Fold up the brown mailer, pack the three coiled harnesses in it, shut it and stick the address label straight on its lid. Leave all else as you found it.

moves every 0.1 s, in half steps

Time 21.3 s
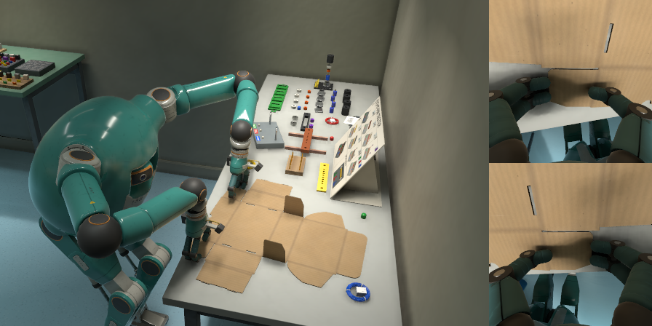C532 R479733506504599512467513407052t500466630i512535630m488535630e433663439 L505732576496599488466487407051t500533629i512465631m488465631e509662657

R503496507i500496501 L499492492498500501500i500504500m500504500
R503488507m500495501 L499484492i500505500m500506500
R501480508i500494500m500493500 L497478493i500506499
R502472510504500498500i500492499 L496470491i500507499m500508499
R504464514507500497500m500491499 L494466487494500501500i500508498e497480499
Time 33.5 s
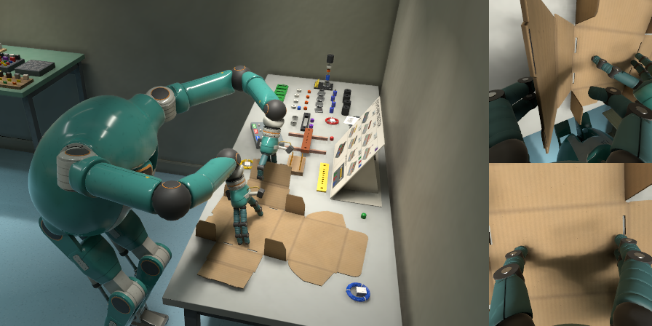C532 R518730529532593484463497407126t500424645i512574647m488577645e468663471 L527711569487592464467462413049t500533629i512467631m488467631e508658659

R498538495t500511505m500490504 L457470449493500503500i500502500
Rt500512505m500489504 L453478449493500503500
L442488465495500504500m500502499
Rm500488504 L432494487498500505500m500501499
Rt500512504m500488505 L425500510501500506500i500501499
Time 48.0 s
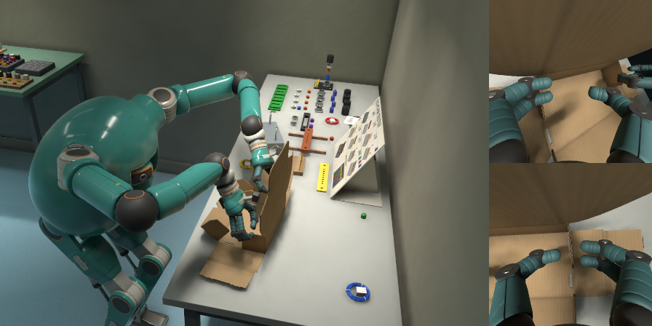C532 R517717505544589484466500406026t500478630i512521631m488521630e451657452 L534710547530566431437460434048t500533629i512468631m488468631e507664662

R502544499502500504500
R502546499502500504500
R502546499502500504500
R500542500
R500534500501500502500 Lm500496502
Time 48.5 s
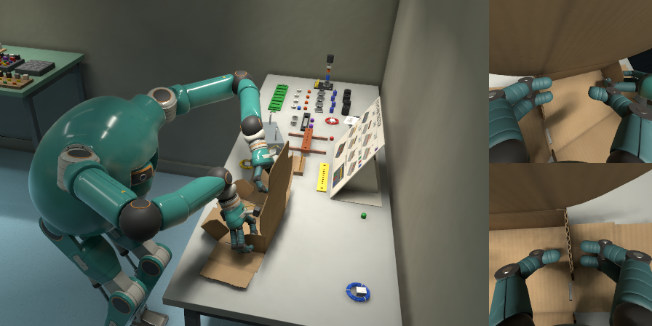C532 R517729505540590485466500406026t500478630i512521631m488521630e452663452 L534710547530566431437460434048t500533629i512468631m488468631e507664662

R502524499
R502510499501500502500
Rm500500501
hold
Lm500497501
Rt500505500i500495500m500496501
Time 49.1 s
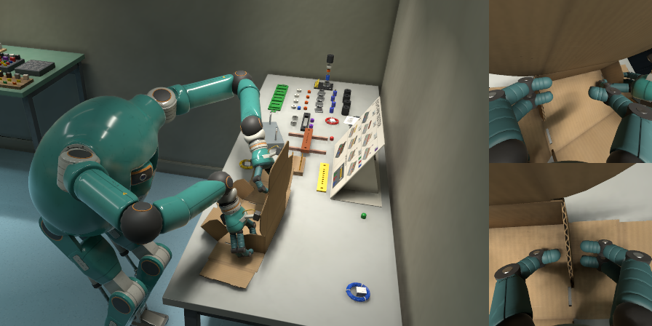C532 R517732505539591486466500406026t500478630i512521631m488521630e453665452 L534710547530566431437460434048t500533629i512468631m488468631e507664662

hold
Ri500495500m500496501
Rt500503500i500495500m500496501
Rt500503500i500495500m500496501
Ri500495500m500496501 Lm500496502
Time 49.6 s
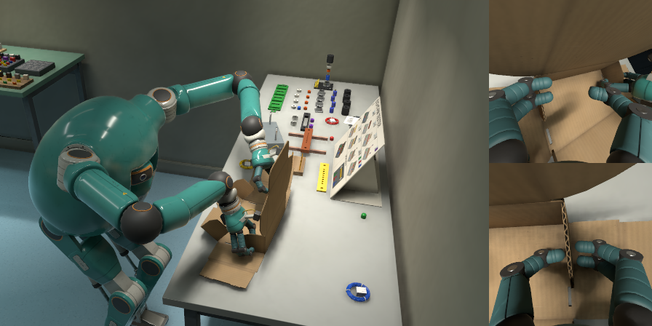C532 R517732505539591486466500406013t500484630i512513631m488515630e453665452 L535710547530566431437460434048t500533629i512468631m488468630e507664662

Rt500504500i500495500m500496501
Rt500504500i500495500m500496501
Rt500504500i500495500m500496501
Rt500504499i500495499m500496500
Rt500504499i500499499m500495500
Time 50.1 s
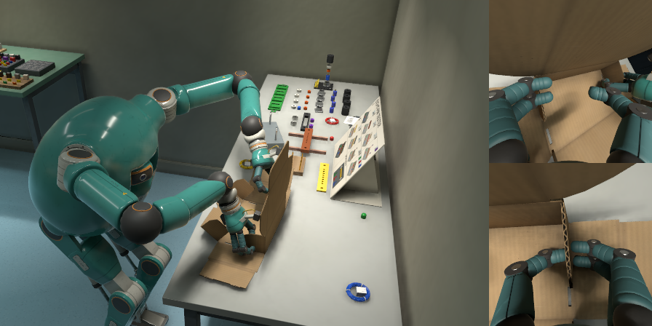C532 R517732505539591486466500406003t500489630i512508631m488511630e453665452 L535710547530566431437460434048t500533629i512468631m488468630e507664662

Rt500504499
Rt500499500m500496501
Rt500501498i500498499m500499500
Rt500507495i500493496m500495497
Rt500512492i500490495m500492495
Rt500513491i500490494m500491494
R500506500t500509495i500492496m500493497
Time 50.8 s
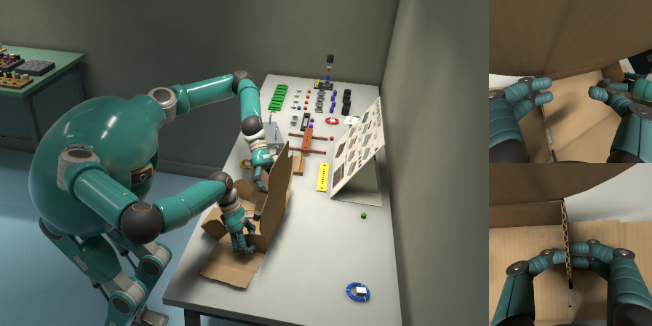C532 R517733505539591486466500406000t500492629i512507630m488507629e453665452 L535710547530566431437460434048t500533629i512468631m488468630e507664662

R500510500t500509494
R500516500t500510493i500490495m500492496 Lm500496503
R500520500t500512492i500489494m500491495 L502514499
R500522500
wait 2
R500524500 L500500500
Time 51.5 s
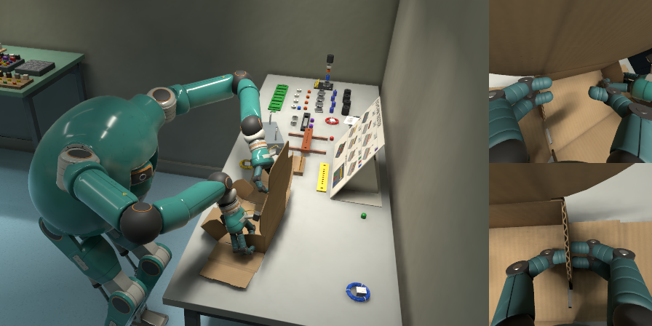C532 R517733505540590486466500406000t500492628i512507630m488508628e453665452 L534710547530566431437460434048t500533629i512468631m488468631e507664662

L492484501499498503500m500496502
L479468507503492507500m500498500
R498524496 L463460515510486513500m500502498
L442474522521476521500m500503498
R497526497 L427492529531468530500e511462471
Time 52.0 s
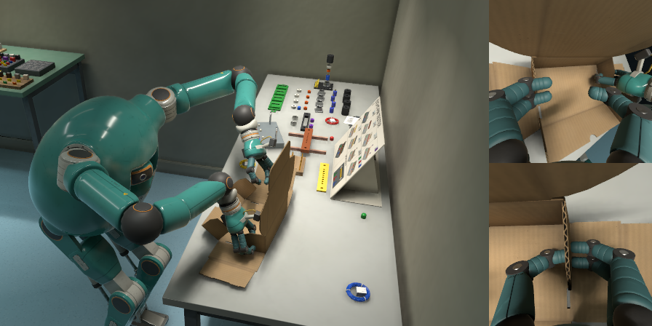C532 R517733505540590486466500406000t500492628i512507630m488507627e453665452 L526703551530574440449460424049t500533629i512468631m488466632e507659661

L422500531533466533500e513460457
L419504530535466533500e517466451
L415510521534466531500e522474433
L411514507534466526500e526474411
L409520489530470517500e525474390
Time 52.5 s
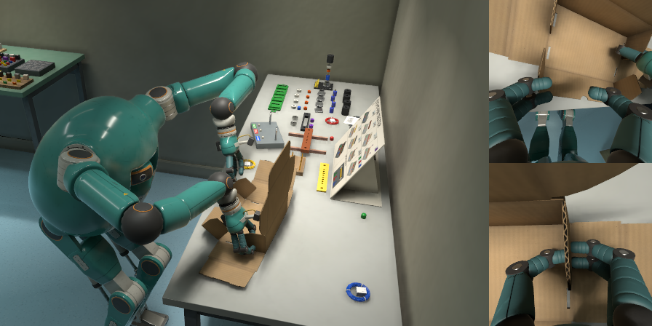C532 R517733505540590486466500406000t500492628i512507629m488507627e453665452 L502705559520595475486477404048t500533629i512468631m488467631e512650645

L411526473526474508500e520480370
L413530463523476503500
L417532463522478501500
L437544472516484501500
L462558480510490502500
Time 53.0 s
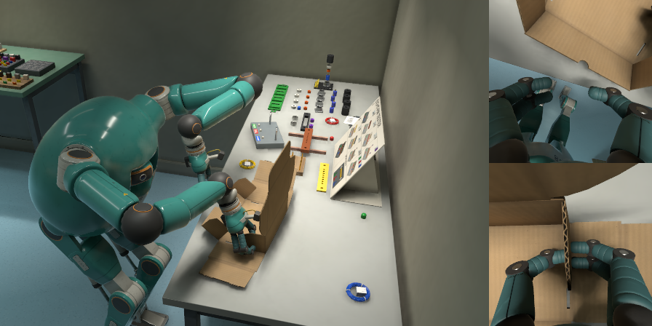C532 R517733505540590486466500406000t500492628i512507629m488507627e453665452 L480714552520598499507498400048t500533629i512468631m488467631e514648611

L486566489505494502500
L500566496
L505556498
L507542497
L513524494
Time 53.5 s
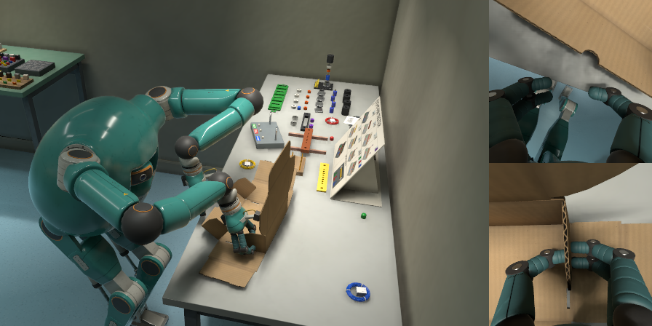C532 R517733505540590486466500406000t500492628i512507629m488507627e453665452 L478729550520598502510501400048t500533629i512468631m488467631e515658605

L521508493
L530500489e500492511
L535498486
L534492487t500500501
R495528498 L531484490
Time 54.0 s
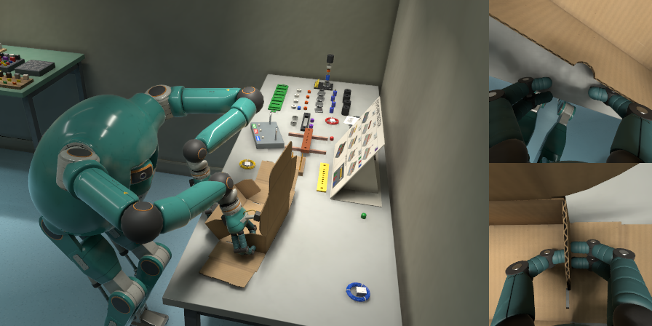C532 R518733505540590486466500406000t500492628i512507629m488507627e453665452 L485730548520598502509500400048t500533630i512468631m488467631e516657607

L530476489
L530476489
L534478487
L534482487
L532488488
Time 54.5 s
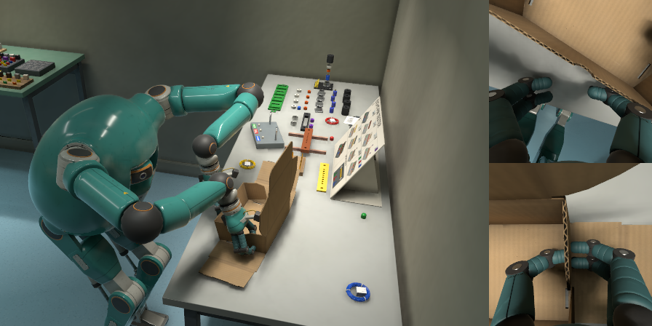C532 R518733505540590486466501406000t500491628i512507629m488507627e453665452 L492724545520598502509500400048t500533630i512468631m488467631e515654610

L526492490t500501500
hold
L507500497t500502499
hold
hold
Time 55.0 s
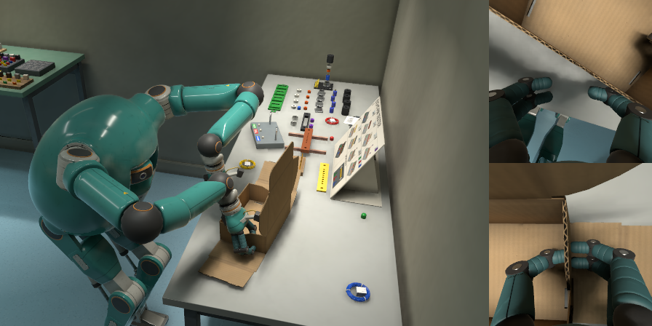C532 R518733505540590486466501406000t500491628i512507629m488507627e453665452 L496722544520598502509500400048t500533630i512468631m488467631e516654610

hold
hold
hold
R495528498497498497500
R495530498495498489500
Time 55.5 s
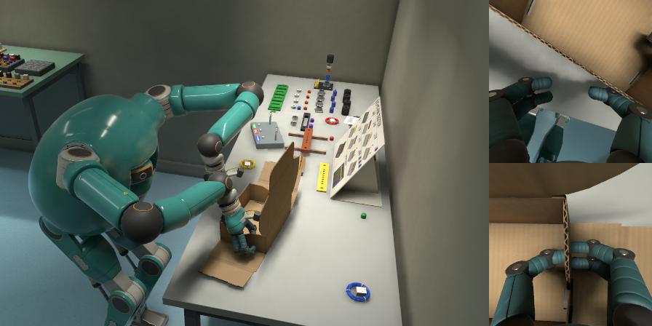C532 R518733505543589485466500406000t500491628i512507630m488507626e453665452 L496722544520598502509500400049t500533629i512468631m488467631e516654610

R493532499493500485500 Lt500502501
R493534499493500484500
R493534499493500484500 L502502499501500502500
R492534497493500484500 Lt500501501
R494536496494500487500
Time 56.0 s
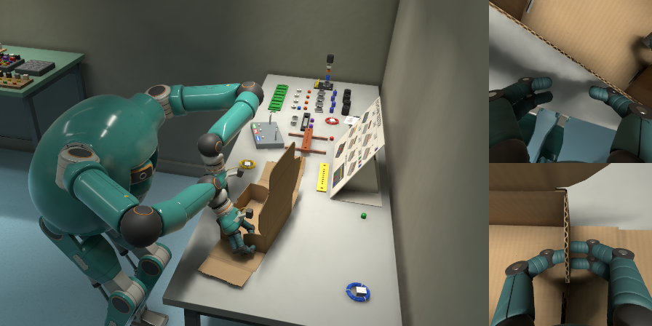C532 R518733505556580480466500406000t500491628i512506631m488507625e452667452 L496722544520598502508500400050t500534630i512468631m488467631e516654610

Lt500501502
Lt500500502
Lt500500501
hold
L504502498t500499501
hold
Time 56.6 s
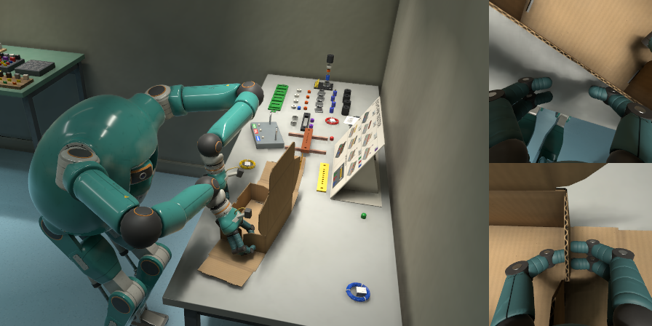C532 R518733505558579479466500406000t500491628i512506631m488507624e452668452 L496722544519598502508500400049t500534632i512468631m488467631e516654610

R494534496499500498500
R494534496498500496500
R494534496498500496500
L504502498
Lt500501500
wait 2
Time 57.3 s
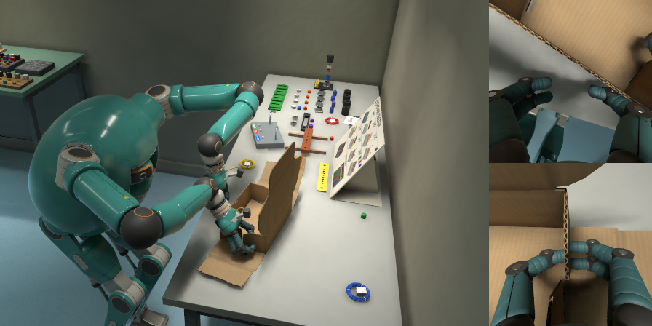C532 R518733505560577478466500406000t500491629i512506631m488507624e452668452 L496722544520598502508500400049t500534633i512468631m488467631e516654610

R495532498500500504500
R497532497502500514500
R497532497499504518500
R496532495495508518500
R496530495493506514500 Lt500502500
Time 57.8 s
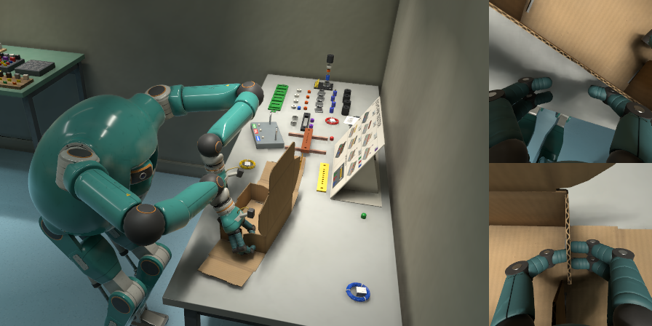C532 R518733505553582477464497407000t500491628i512506630m488507625e454667454 L496722544520598502508500400049t500534633i512468631m488467631e516654610

hold
Lt500502499
hold
hold
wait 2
Lt500500501
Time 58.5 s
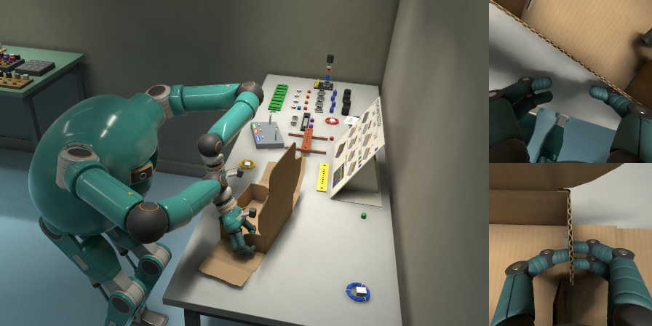C532 R518733505549583475462494408000t500491628i512506630m488507625e455667455 L496722544519598502508500400050t500535632i512468631m488467631e516654610

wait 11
Lt500500499
Lt500500499
Lt500499500
Lt500500501
hold
Lt500501500
hold
hold
Lt500501500
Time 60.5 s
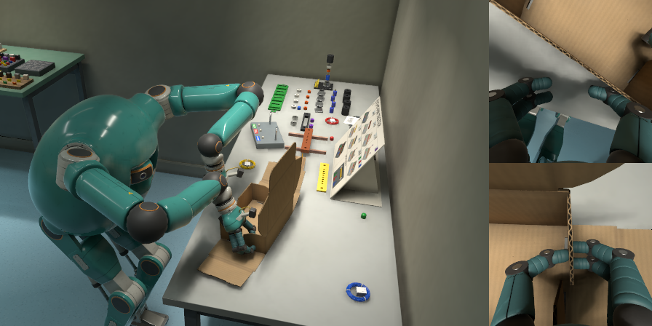C532 R518733505549583475462494408000t500491628i512506630m488507625e455667455 L496722544519598502509500400049t500534632i512468631m488467631e516654610

hold
hold
L503504497495498502500t500501500
L502508495485500507500
L502512495479500512500
L499516494474500514500t500501500
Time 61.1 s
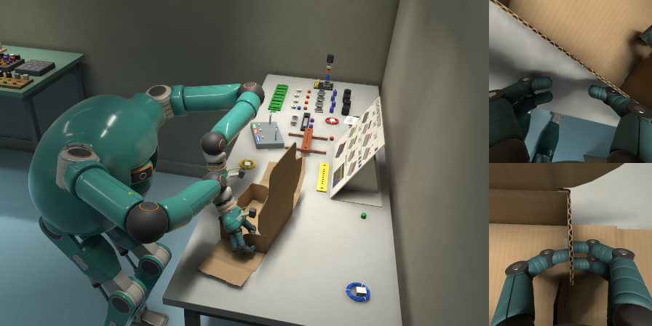C532 R518733505549583475462494408000t500491628i512506630m488507625e455667455 L496724543515599493509491401049t500534632i512468631m488467631e517657616

L499516492470500516500
L499514492472500515500t500501500
L501508493480498509500
L503504497491498504500
hold
